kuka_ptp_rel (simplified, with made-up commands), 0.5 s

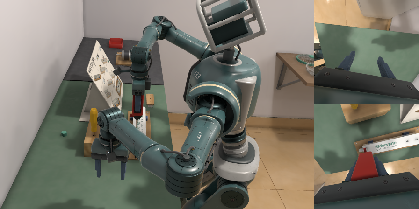R joints 110 8 -94 104 -71 84 -103, 337 46 220, -1 0 -100, 29 -96 0, 42. L joints 90 89 -90 127 -90 90 -42, 320 370 139, -2 0 -100, 98 17 -2, 66. Torso joints 375. Base. Camera 23 1139 862, 19 -85 -49, -96 -25 8

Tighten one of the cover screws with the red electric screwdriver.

R: PTP_REL {A1 -1.32, A2 -0.15, A3 -1.19, A4 0.37, A5 -1.55, A6 -1.16, A7 0.27}
R: GRIP(31.9)
L: PTP_REL {A1 -0.04, A2 -0.13, A3 -0.03, A4 -0.20, A5 0.01, A6 -0.01, A7 -0.06}
